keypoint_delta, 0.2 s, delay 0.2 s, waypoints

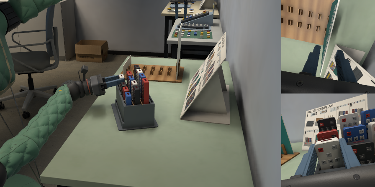R -83 488 1293, 97 -17 20, 19 -3 -98, 42. L 201 308 1700, 0 100 0, 98 0 -18, 30. Base. Camera 617, 0 39 92, 100 0 0

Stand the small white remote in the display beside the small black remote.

R500511500499499508502502488 L500500500 B500500500
